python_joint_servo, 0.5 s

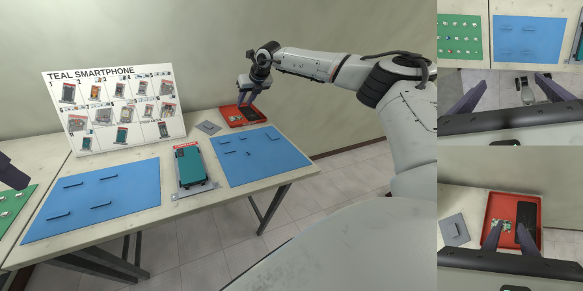R joints 106 55 -106 70 -95 64 -150, 661 -458 90, 49 -11 -87, -22 -97 0, 40. L joints -34 136 54 100 127 -92 44, 419 249 208, 0 0 -100, 0 -100 0, 128. Torso joints 292. Head -28 42. Camera 144 -40 408, 65 -35 -67, -48 -88 0
right.servo_j([1.851, 0.952, -1.843, 1.216, -1.659, 1.123, -2.615])
right.gripper.move(0.040)
left.servo_j([-0.600, 2.372, 0.951, 1.739, 2.225, -1.608, 0.768])
left.gripper.move(0.128)
torso.move(0.292)
head.move(-0.497, 0.733)

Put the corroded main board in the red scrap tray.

right.servo_j([2.105, 1.261, -1.847, 1.758, -1.708, 1.376, -2.419])
right.gripper.move(0.128)
